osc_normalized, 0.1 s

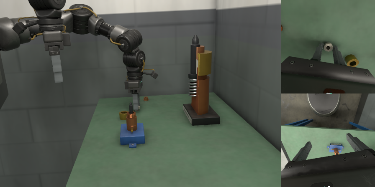R 297 1 1101, 0 0 -100, 0 100 0, 110. L 609 271 874, 0 0 -100, -44 -90 0, 31. Base. Camera 293 -768 1246, 30 91 -28, 95 -32 -5

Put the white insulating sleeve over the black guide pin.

[0.000, 0.000, 0.000, 0.000, 0.000, 0.000, -1.00, 0.001, -0.003, 0.000, 0.000, 0.000, 0.000, 1.00, 0.000, 0.000, 0.000]
